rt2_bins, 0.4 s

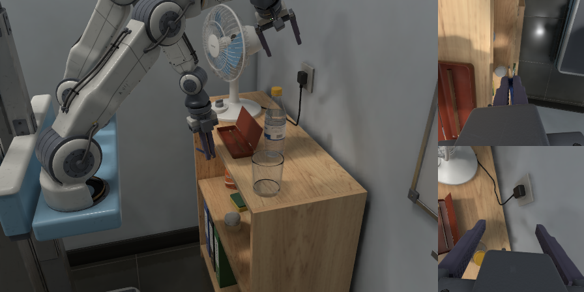R 866 128 1199, 45 37 -81, 89 -26 38, 80. L 628 84 899, 16 0 -99, -97 -19 -15, 6. Camera 421 -946 1497, 20 86 -48, 97 -24 -3

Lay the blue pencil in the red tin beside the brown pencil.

0 128 128 128 128 128 128 1 156 141 155 157 155 106 254
